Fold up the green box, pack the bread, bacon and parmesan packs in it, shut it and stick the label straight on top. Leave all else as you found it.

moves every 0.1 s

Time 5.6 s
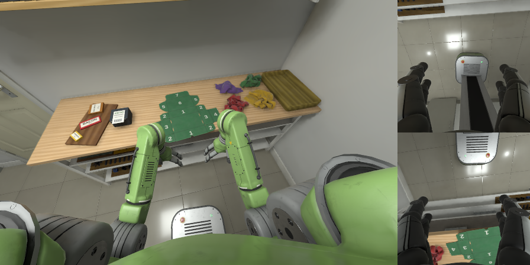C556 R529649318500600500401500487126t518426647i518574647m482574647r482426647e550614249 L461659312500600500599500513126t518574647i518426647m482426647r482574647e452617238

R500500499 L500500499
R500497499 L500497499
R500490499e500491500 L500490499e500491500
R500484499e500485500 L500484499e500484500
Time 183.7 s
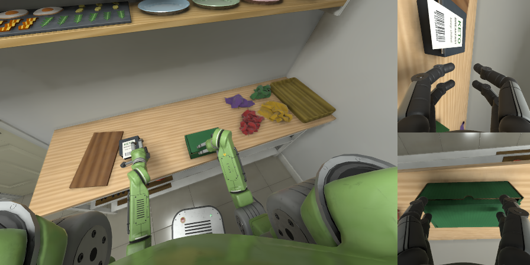C556 R520677344490593535404501472126t518426646i518574647m482574647r482426647e549642252 L419668341466544583483410541033t518525647i518476646m482475646r482525646e457643214

R496512498
R500511498
R501509499
R501508498
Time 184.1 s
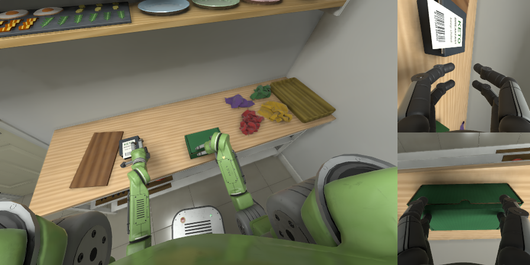C556 R518680344489592537404500471126t518426646i518574647m482575646r482426647e550642251 L419668341466544583483410541033t518525647i518476646m482475646r482525646e457643214

hold
hold
R502500497500500500500m500499501 L509500499499496493500t500504500i500495500m500496500r500504500
R502495495502500500500r500501500 L517499496497491487500t500510500i500490500m500490500r500510500
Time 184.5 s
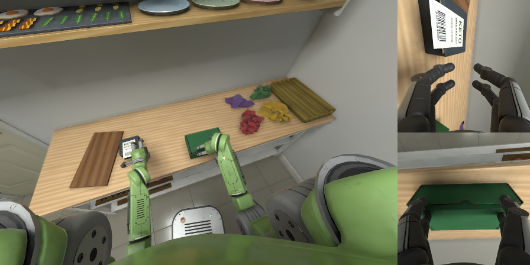C556 R518680343488592538404500471126t518426646i518574647m482575646r482425646e550642250 L420669341466546582479411541035t518526647i518475647m482474646r482526646e457643214

R501493492505501501500 L521497495496489484500t500515500i500485500m500485500r500515500
R499493488508501502500 L521497495496489484500t500516500i500483500m500483500r500517500
R498497483510502503500 L521498495496489483500
R498501482511502503500 L521498494496489483500
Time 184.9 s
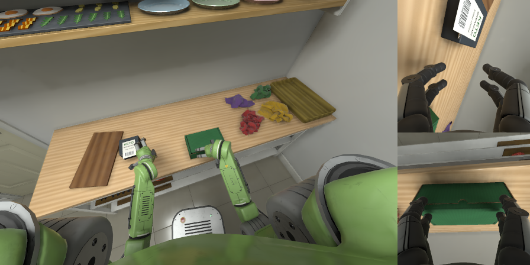C556 R518678339487587547404500472126t518426646i518574647m482574647r482427647e554642240 L429668338465558574453421540070t518543647i518457647m482457647r482543647e452643216

R499506485512501503500 L520498495496490484500
R500510490513501504500 L520498496496490484500
R500514494513501504500 L520499496496490484500
R500516496513501504500 L521498496496489484500
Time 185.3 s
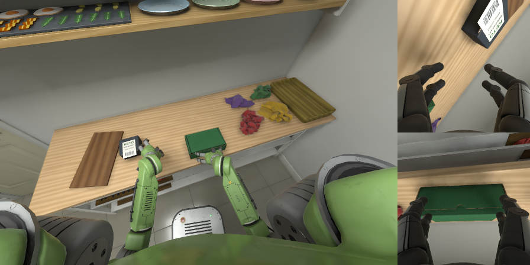C556 R518681335484577562403500474126t518426646i518574647m482574647r482426647e561641228 L437668337470569565431437535074t518545647i518455647m482455647r482545646e451644221

R500511497 L520499495496489484500
R500504498504500501500 L520500495496490483500
L519501496496490483500
R500500500500500500500 L519501496496490484500
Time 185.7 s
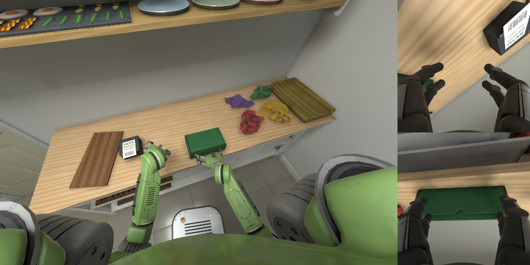C556 R517684334483572567403500475126t518426646i518574647m482574647r482426647e564640224 L445668335477578558415454527074t518545647i518455647m482455647r482545646e450644226

L520503495495490484500
L521505495496489484500
L521506496496489483500
L521507495496490483500
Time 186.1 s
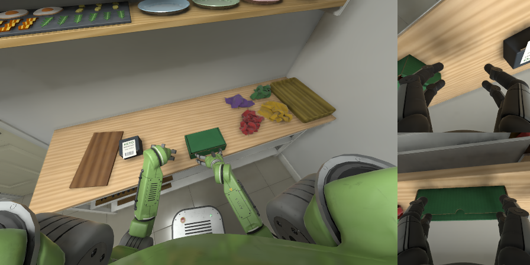C556 R518684335483572567403500475126t518426646i518574647m482574647r482426647e564640224 L455670332489586550403480513074t518545647i518455647m482455647r482545646e451644230

L520506495496490484500
L520507495496490484500
L521507496496490483500
L520507495496489483500
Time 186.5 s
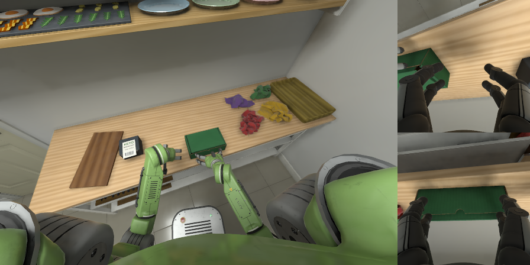C556 R517684335483572567403500475126t518426646i518574647m482574647r482426647e564640224 L464673331502590544400503499074t518545647i518455647m482455647r482545646e451645232

L520507495496489484500
L520507495496490484500
L521507495496490484500
L520508495497490484500
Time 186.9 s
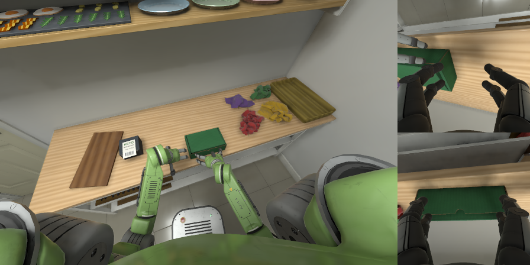C556 R517684335483572567403500475126t518426646i518574647m482574647r482426647e564640224 L473677329517590541405526482074t518545647i518455647m482455647r482545646e451645231

L517510496498492487500
L513512498498495491500
L510514500
L508515500500499498500
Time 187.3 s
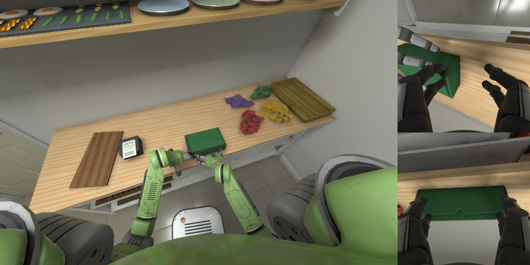C556 R518684335483572567403500475126t518426646i518574647m482574647r482426647e564640224 L479681328525588540411537473074t518545647i518455647m482455647r482545646e450646230

L504510500
hold
R500499499
hold
L500500499
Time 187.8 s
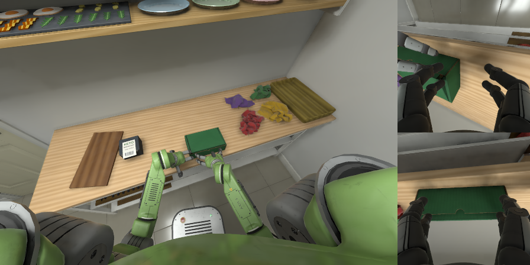C556 R518684335483572567403500475126t518426646i518574647m482574647r482426647e564640224 L480684328526588540412538473074t518545647i518455647m482455647r482545646e450646229

R500500501 L500505499
R499501502 L500510499
R499501503 L500510499
R499500503 L500507500
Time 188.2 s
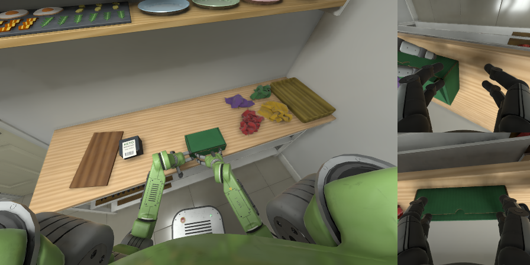C556 R517684335483572567403500475126t518426646i518574647m482574647r482426647e563640225 L480687328526588541412539473074t518545647i518455647m482454646r482545646e450646228

hold
hold
L501505500m500503501
hold
Lm500503502
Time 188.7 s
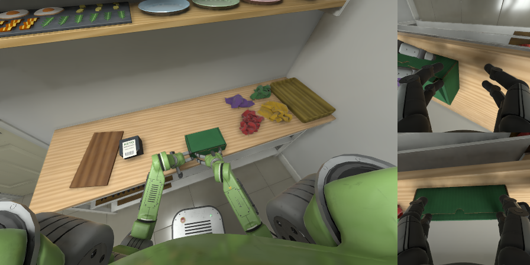C556 R517684336483572567403500475126t518426646i518574647m482574647r482426647e563641226 L480687329527587542412540474074t518545647i518455647m482453646r482545646e450646228

Lm500504502
R501501502
hold
Lm500504501
hold
Lm500505501
hold
R500500502 Lm500505502
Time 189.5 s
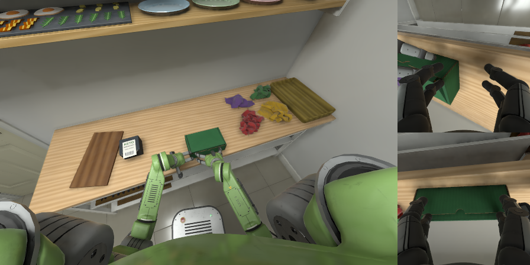C556 R517684337483572567403500475126t518426646i518574647m482574647r482426647e563641226 L480687329527587542412540474074t518545647i518455647m482453646r482545646e450646228

R499499503
R499499505 Lm500505502
R499499505 Lm500505501
R500499504
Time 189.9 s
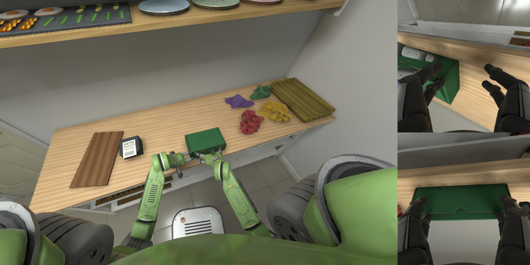C556 R517684338483572567403500475126t518426646i518574647m482574647r482426647e562641227 L480687329527587542412540474074t518545647i518455647m482454647r482545646e450646228

R500500504m500500499 Lm500506501
hold
hold
Lm500506500
Rm500498501
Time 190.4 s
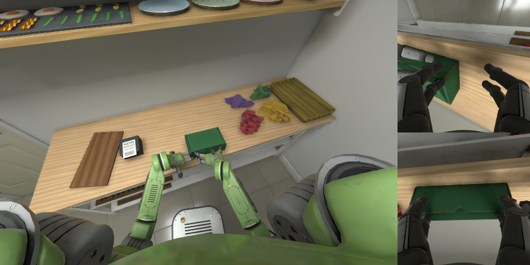C556 R517684338482572567403500474126t518426646i518574647m482575646r482426647e562641227 L480687329527587542412540474074t518545647i518455647m482454647r482545646e450646228

R499499503
R499497504
R499495504501501500500
R499493504m500498501
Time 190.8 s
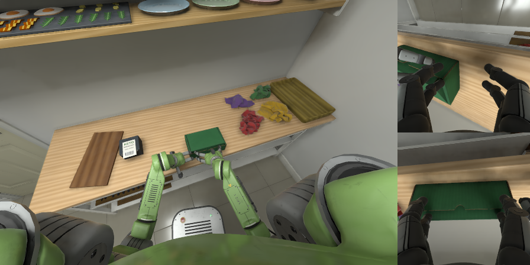C556 R517682339482571568403500474126t518426646i518574647m482575646r482426647e561641227 L480687329527587542412540474074t518545647i518455647m482454646r482545646e450646228

R499491504501501500500
R499491504501501500500m500497502
R499491504501501500500
R499493503
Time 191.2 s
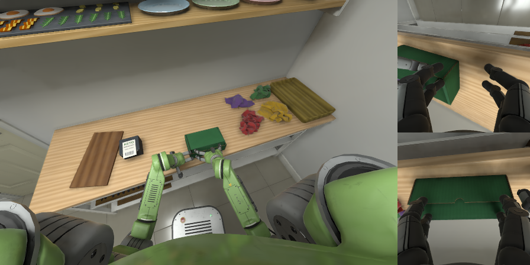C556 R516678339482570569403500474126t518426646i518574647m482574647r482426647e561641228 L480687329527587542412540474074t518545647i518455647m482454646r482545646e450646228

R500496503
hold
Lm500507501
hold
R500498503501501500500
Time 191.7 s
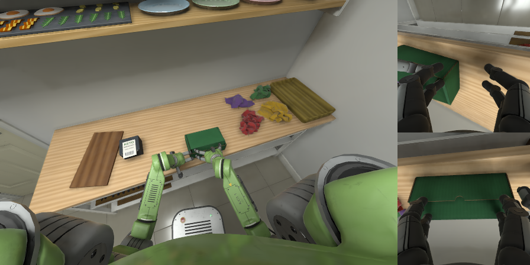C556 R516678340482570569403500474126t518426646i518574647m482574647r482426647e561641228 L480687329527587542412540474074t518545647i518455647m482454646r482545646e450646228

R499493505
R499489506501501501500m500497500
R498487507502501501500
R498488507
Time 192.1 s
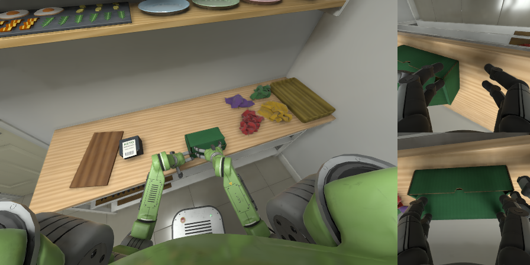C556 R516673341481568571403500475126t518426646i518574647m482574646r482426647e561641229 L480687329527587542412540474074t518545647i518455647m482454646r482545646e450646228

R498487508502500500500
R498487508m500498501 Lm500508501
R498489508501501500500
R499492507501501500500
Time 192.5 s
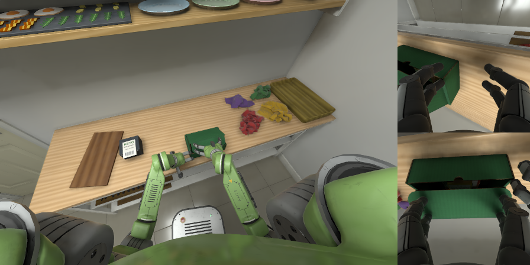C556 R515668344481567572403500474126t518426646i518574647m482574646r482426647e560641231 L480687329527587542412540474074t518545647i518455647m482454646r482545646e450646228

R499496505
hold
hold
hold
R503496497501500500500
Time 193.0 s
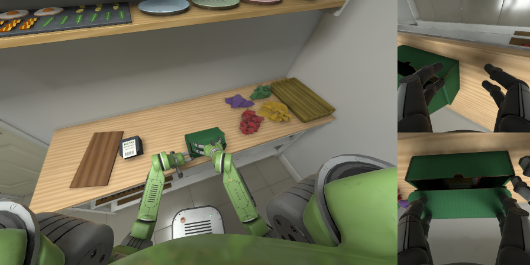C556 R515667344481566572403500474126t518426646i518574647m482574646r482426647e559642231 L480687329527587542412540474074t518545647i518455647m482454646r482545646e450646228

R506491492502500500500 Lm500508501
R508489487503499500500i500500499m500500501
R510490483503498501500m500501500
R512494478505498502500i500501500m500502500
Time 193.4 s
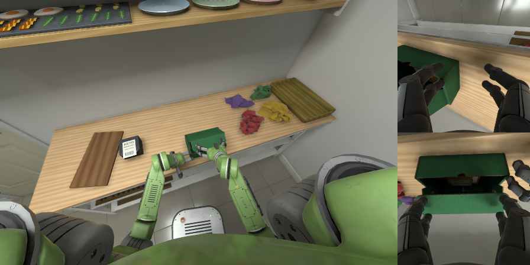C556 R519662338478563575404500472126t518426646i518574646m482573647r482426647e562639224 L480687329527587542412540474074t518545647i518455647m482454647r482545646e450646228

R514501474506499502500
R512514476506499502500 Lm500509501
R509526483506499502500i500499500
R505535493506500502500
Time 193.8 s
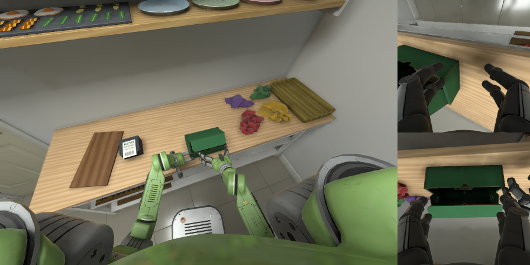C556 R523669330476556580404500471126t518426646i518574647m482575647r482426647e567633210 L480687329527587542412540474074t518545647i518455647m482454647r482545646e450646228

R501535500504500501500
R499523502502500500500
R500509502501500500500
hold
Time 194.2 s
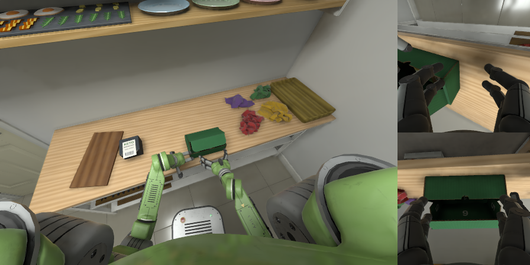C556 R523677330476553581404500471126t518426646i518574646m482574647r482426647e568633209 L480687329527587542412540474074t518545647i518455647m482454647r482545646e450646228

R500500501
hold
hold
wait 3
R500501502
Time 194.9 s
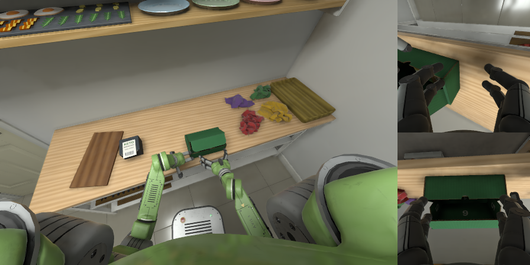C556 R523677330476553581404500471126t518426646i518574646m482574647r482426647e567633209 L480687329527587542412540474074t518545647i518455647m482454647r482545646e450646228

hold
hold
R499500501
hold
R498500504
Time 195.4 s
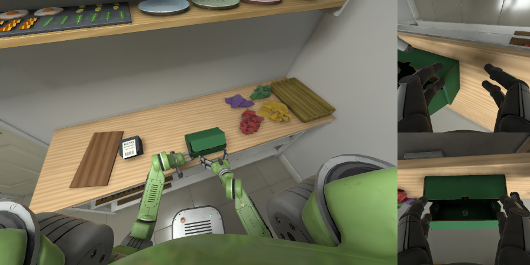C556 R523677330476553581404500471126t518426646i518574646m482574647r482426647e567633209 L480687329527587542412540474074t518545647i518455647m482454647r482545646e450646228

R495501510
R492503514
R492505515
R494507515 Lm500508500
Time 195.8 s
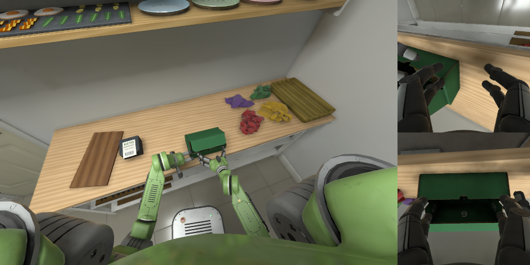C556 R520678335476553581404500471126t518426646i518574646m482574647r482426647e566636214 L480687329527587542412540474074t518545647i518455647m482454647r482545646e450646228

R495508515
R496508514
R496506514
R497501512
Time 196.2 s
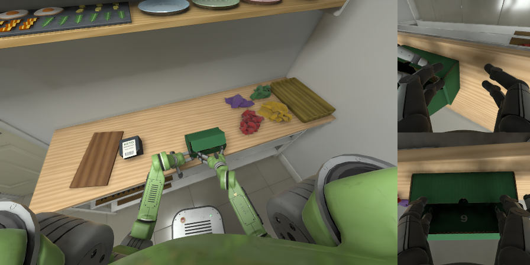C556 R518681340476553581404500471126t518426646i518574646m482574647r482426647e563639219 L480687329527587542412540474074t518545647i518455647m482454646r482545646e450646228

R497492509
R498486507
R498482507499500500500
R498479509498500499500
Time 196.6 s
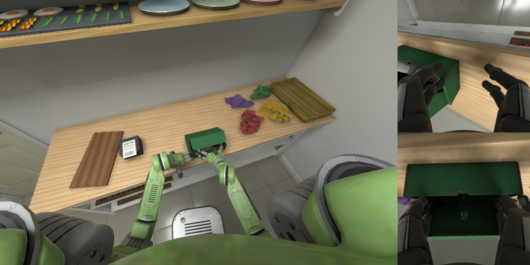C556 R518676343476553581404500471126t518426646i518574646m482574647r482426647e562640222 L480687329527587542412540474074t518545647i518455647m482454646r482545646e450646228

R497476511497500499500
R496475513495500499500 Lm500509501
R495475515493500498500
R495476516491500497500
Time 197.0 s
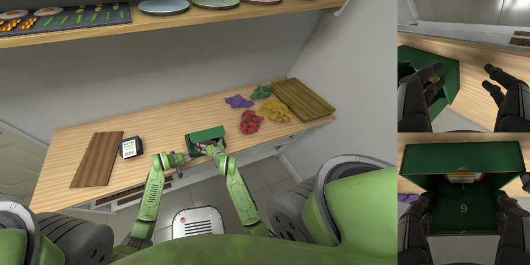C556 R516666348477559577404500471126t518426646i518574646m482574647r482426647e558642229 L480687329527587542412540474074t518545647i518455647m482454646r482545646e450646228

R495476517491500497500
R496481513493500498500
R498490507496500499500
hold
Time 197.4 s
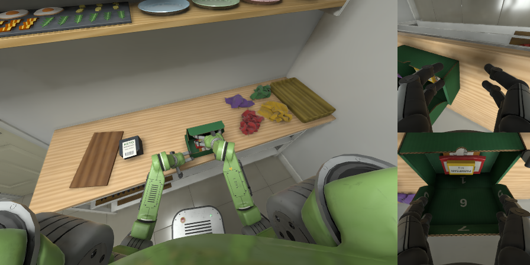C556 R515659353478566572404500471126t518426646i518574646m482574647r482426646e554643240 L480687328527587542412540474074t518545647i518455647m482454646r482545646e450646228

Rr500499500
Lm500509501
hold
R500500502499500499500r500501500
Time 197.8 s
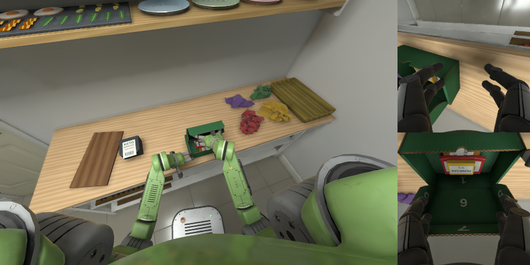C556 R515659353479567571404500471126t518426646i518574646m482574647r482425646e554643241 L480687329527587542412540474074t518545647i518455647m482454646r482545646e450646228

R497494511495500498500
R494487520490500497500
R493483525488500497500 Lm500509501
R492484526487500496500
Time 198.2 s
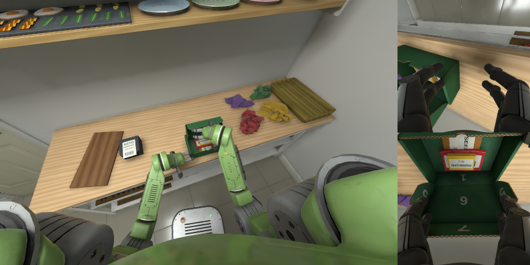C556 R513654360482576562404500471126t518426646i518574646m482574647r482426646e549642255 L480687329527587542412540474074t518545647i518455647m482454647r482545646e450646228

R492486527487500496500
R491487528487500496500
R492490528488500497500
R492493526490500497500
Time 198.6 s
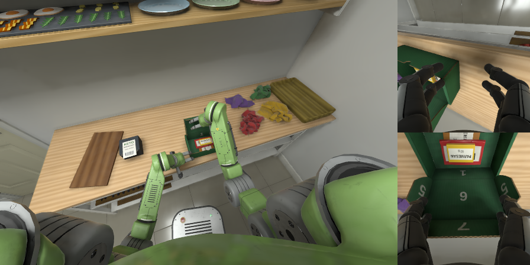C556 R509649371486587548404500471126t518426646i518574646m482574647r482426646e541635276 L480687328527587542412540474074t518545647i518455647m482454647r482545646e450646228

R495496517
hold
hold
hold
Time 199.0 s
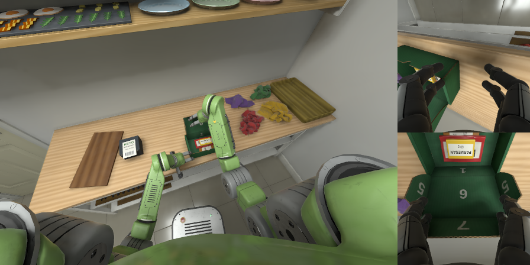C556 R508649374487588545404501471126t518426646i518574646m482574647r482426646e539632283 L480687328527587542412540474074t518545647i518455647m482454647r482545646e450646228

Rr500500501
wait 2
R501500499
hold
R500500500
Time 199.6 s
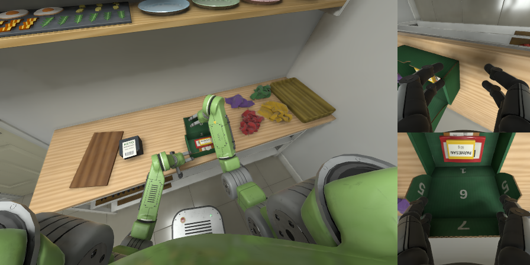C556 R509649373487588545404501471126t518426646i518574646m482574647r482426647e539632282 L480687328527587542412540474074t518545647i518455647m482454647r482545646e450646228

hold
R501501498499500500500r500500499
R505506486496500499500
R510513473493500498500
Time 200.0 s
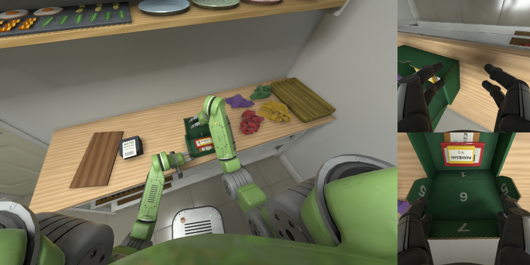C556 R509649371487589544404500471126t518426646i518574646m482574647r482426647e539632281 L480687328527587542412540474074t518545647i518455647m482454647r482545646e450646228

R512518466492500498500
R512521467492500498500
R511527472492500497500
R510532477491500497500
